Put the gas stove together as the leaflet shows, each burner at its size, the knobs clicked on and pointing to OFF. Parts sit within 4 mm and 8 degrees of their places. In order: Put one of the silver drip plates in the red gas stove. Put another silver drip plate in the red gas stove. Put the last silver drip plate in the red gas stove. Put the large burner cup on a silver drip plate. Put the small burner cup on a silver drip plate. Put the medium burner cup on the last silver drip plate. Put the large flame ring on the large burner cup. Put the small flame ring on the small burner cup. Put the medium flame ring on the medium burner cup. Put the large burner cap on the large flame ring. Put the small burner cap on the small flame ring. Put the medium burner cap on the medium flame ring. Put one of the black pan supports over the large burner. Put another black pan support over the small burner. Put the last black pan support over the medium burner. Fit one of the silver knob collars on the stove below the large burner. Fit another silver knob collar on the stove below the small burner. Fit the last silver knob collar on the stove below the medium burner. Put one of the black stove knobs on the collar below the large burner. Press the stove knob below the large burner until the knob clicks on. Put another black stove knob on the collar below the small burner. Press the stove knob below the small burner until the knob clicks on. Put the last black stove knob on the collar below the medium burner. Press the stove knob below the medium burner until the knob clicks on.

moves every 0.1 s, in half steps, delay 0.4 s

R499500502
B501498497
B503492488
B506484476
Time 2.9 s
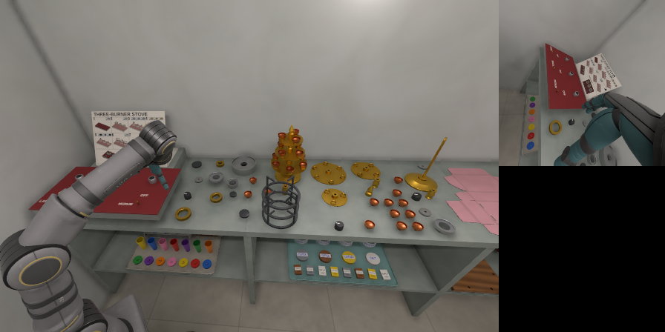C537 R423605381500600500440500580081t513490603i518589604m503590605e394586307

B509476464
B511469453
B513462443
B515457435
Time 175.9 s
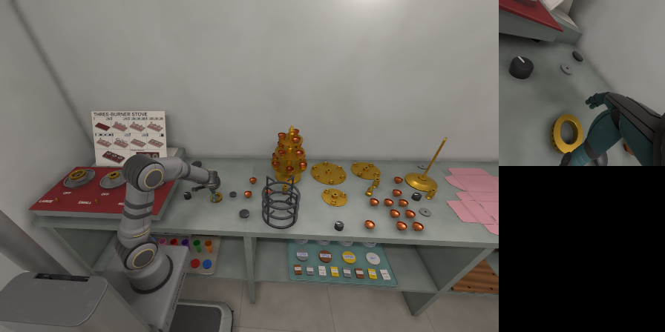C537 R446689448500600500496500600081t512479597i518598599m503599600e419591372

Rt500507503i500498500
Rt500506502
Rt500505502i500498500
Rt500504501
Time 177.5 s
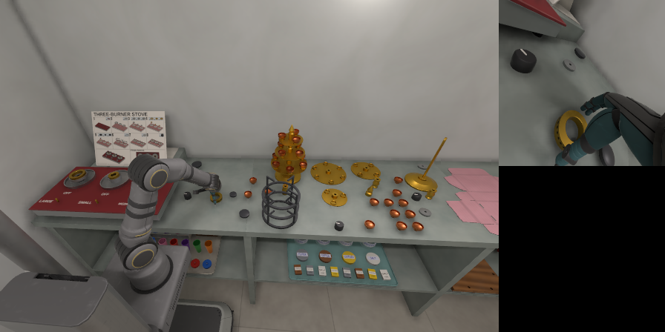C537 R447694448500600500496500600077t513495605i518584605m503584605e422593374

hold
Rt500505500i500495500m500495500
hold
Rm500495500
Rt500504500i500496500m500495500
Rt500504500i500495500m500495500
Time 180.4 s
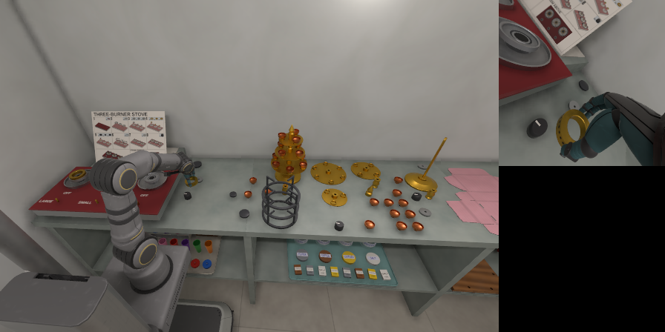C537 R416670454501600500490500600055t513505605i518573605m503573605e405586363

R383478524500494500500
R383482524
R392488523500496500500
R406498521
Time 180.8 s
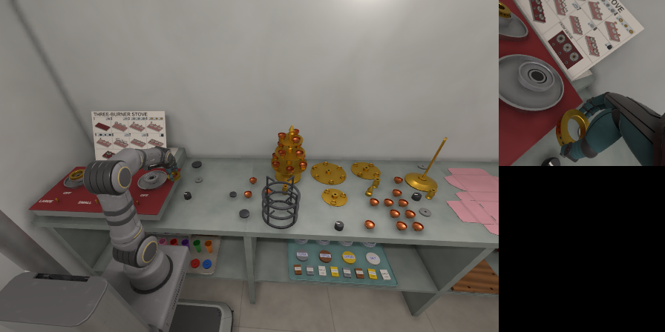C537 R395665459500600500486500599055t513505605i518573605m503573605e401586362

R429508516
R454518510
R476520504
R492516501
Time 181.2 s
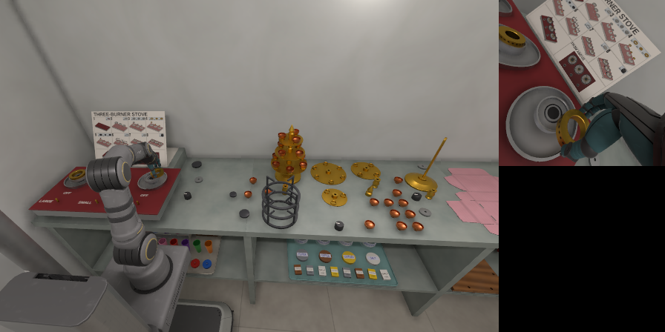C537 R375662463501600500483501599055t513505605i518573605m503573605e399587366

R500508500t502514499i499491499
hold
hold
hold
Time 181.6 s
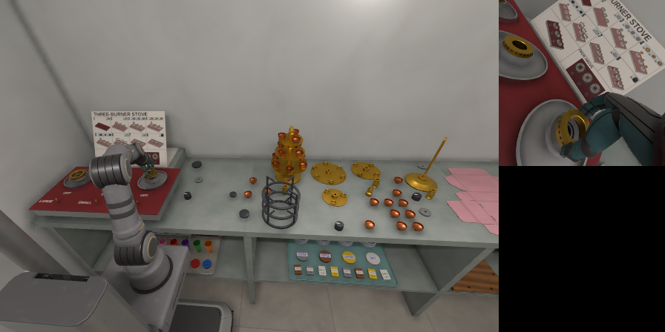C537 R366665465500600499483501599055t513505605i518573605m503573605e398588371

R502498501502500501500
R503502500502500504500
R504504501501500506500
R504508501t499514499i499491500m501495499
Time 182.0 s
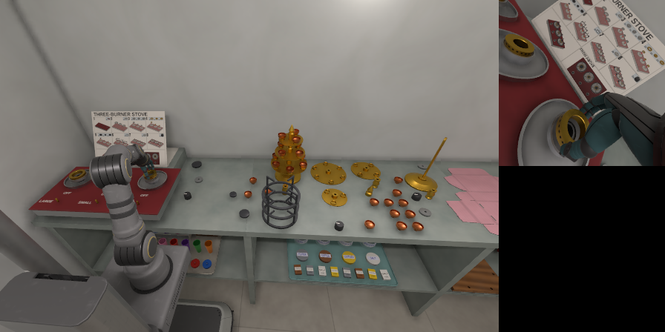C537 R366666465500600500483500599055t514505604i518573605m503572605e398588371

R503508500
R502510501
R502508501
R502506501
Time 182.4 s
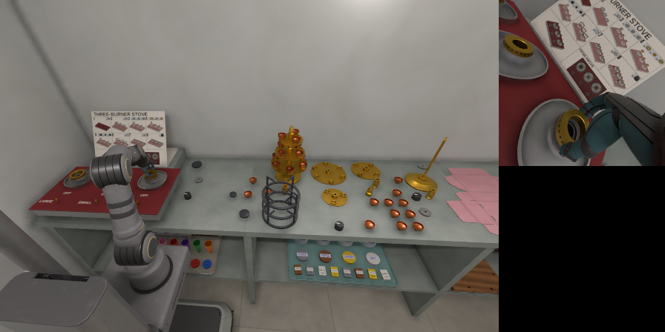C537 R366667465498600500483499599055t514505604i518573605m503572605e398588372

R503504500
R503504500
hold
hold
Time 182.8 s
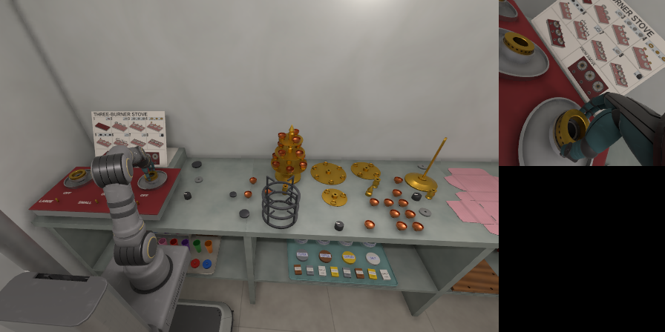C537 R366669465498600500483499599055t513505604i517573605m504572605e398589372

hold
R500500500t501511500i500493500m500496500
R500502500t500504500i500498500m500499500
R500500500t500499500i500501500m500501500
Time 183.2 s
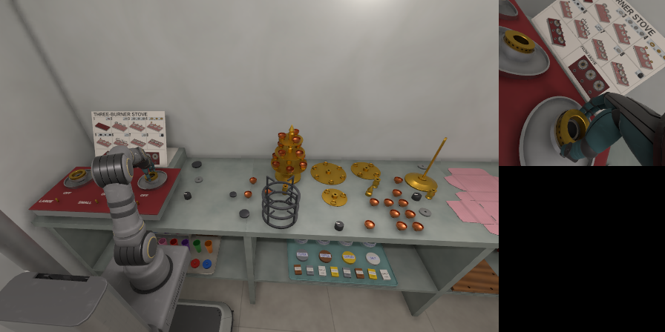C537 R367670465498600500483499599055t513505604i517573605m504572605e398589372

Rt500499500i500501500m500501500
R502498501t500498500i500502500m500502500
R502496501t500498500i500503500m500503500
R503486500t500495500i500506500m500506500
R503474500t500493500i500508500m500508500
R505450504i500506500
